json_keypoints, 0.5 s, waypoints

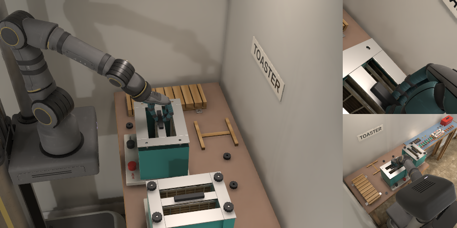R 386 -90 183, 1 -1 -100, 100 -4 1, 9, tips 13 29 104, 18 51 105, 4 51 105. Base. Camera 256 -1022 1009, 13 75 -65, 99 -17 0
{"arm": {"points": [385.0, -89.6, 302.8, 371.6, -89.9, 182.7, 400.5, -91.0, 182.9], "thumb": [12.7, 29.2, 104.4], "index": [17.6, 50.6, 105.0], "middle": [3.9, 50.8, 105.2]}, "base": [0.0, 0.0, 0.000]}

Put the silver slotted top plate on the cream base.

{"arm": {"points": [385.7, -90.2, 295.0, 376.7, -90.5, 175.0, 396.7, -91.3, 175.1], "thumb": [14.5, 47.0, 97.6], "index": [17.0, 40.6, 101.3], "middle": [4.1, 44.6, 102.6]}, "base": [-0.1, 0.0, 0.000]}
